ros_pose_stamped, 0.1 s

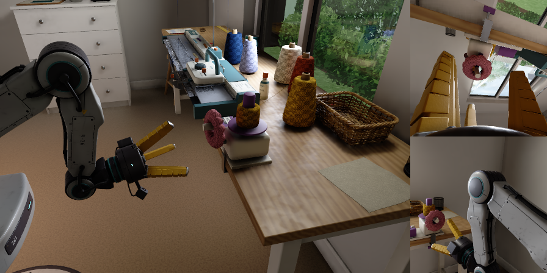R 565 84 826, 98 16 15, -7 87 -50, 101. Camera 500 -526 1223, 18 84 -52, 98 -22 -1
pose: {position: {x: 0.5648, y: 0.0836, z: 0.8255}, orientation: {x: -0.220, y: 0.615, z: -0.137, w: 0.745}}
gripper: {position: 0.1006}

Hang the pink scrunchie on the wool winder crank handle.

finished: true
